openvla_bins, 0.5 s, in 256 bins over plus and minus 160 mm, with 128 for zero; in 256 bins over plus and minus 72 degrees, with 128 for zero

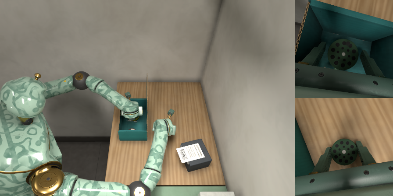R 95 167 1125, 12 17 98, 97 17 -15, 57. L -82 83 1196, -2 14 99, 100 -1 2, 82. Base. Camera 986, 1 -66 -75

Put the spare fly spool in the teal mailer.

134 98 45 125 139 139 109 126 75 77 129 131 132 177 128 128 128
